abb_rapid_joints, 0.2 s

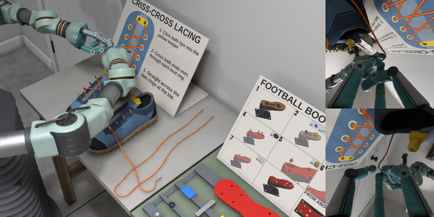R joints 94 11 -100 70 -12 35 9, 584 197 184, 2 98 -20, -97 7 23, 13, tips 0 -18 146, 12 6 147, -11 4 146. L joints 61 69 -57 126 -146 34 131, 567 216 186, 81 -55 -19, 54 83 -12, 8, tips 0 -28 100, 5 0 144, -4 0 144. Torso joints 203. Base. Camera 461 -954 1000, 18 69 -70, 97 -26 0
T_ROB_R: MoveAbsJ [93.9,10.6,-100.1,69.8,-12.3,34.9,9.4], vmax, fine, tool0;
T_ROB_R: g_MoveTo 12.7;
T_ROB_R: Set_thumb [0.0,-17.6,146.3];
T_ROB_R: Set_index [12.2,6.5,146.5];
T_ROB_R: Set_middle [-11.0,4.1,145.7];
T_ROB_L: MoveAbsJ [60.9,68.6,-56.9,125.8,-146.5,33.7,131.0], vmax, fine, tool0;
T_ROB_L: g_MoveTo 8.3;
T_ROB_L: Set_thumb [0.0,-27.7,99.6];
T_ROB_L: Set_index [4.7,0.2,144.2];
T_ROB_L: Set_middle [-4.0,0.2,144.2];
Set_torso [202.6];
Set_base [0.0,0.0,0.0];

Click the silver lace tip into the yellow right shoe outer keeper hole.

T_ROB_R: MoveAbsJ [93.9,10.8,-100.1,70.1,-12.3,34.7,9.4], vmax, fine, tool0;
T_ROB_R: g_MoveTo 13.6;
T_ROB_R: Set_index [11.7,6.8,146.1];
T_ROB_R: Set_middle [-11.4,6.4,146.6];
T_ROB_L: MoveAbsJ [61.0,68.4,-56.9,125.8,-146.5,33.7,130.9], vmax, fine, tool0;
T_ROB_L: g_MoveTo 14.3;
T_ROB_L: Set_thumb [0.0,-27.7,99.7];
T_ROB_L: Set_index [-9.0,-1.2,137.8];
T_ROB_L: Set_middle [8.7,0.8,136.9];
Set_base [0.0,-0.2,0.0];
